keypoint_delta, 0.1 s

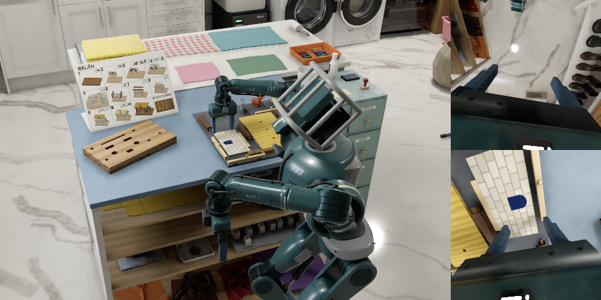R -8 1160 1919, 0 100 0, -93 0 -36, 70. L -14 1046 1101, 0 100 0, 18 0 -98, 110. Base. Camera 1225, 0 55 83, 100 0 0

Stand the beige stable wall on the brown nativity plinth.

R507499521533500513466500488 B500500500
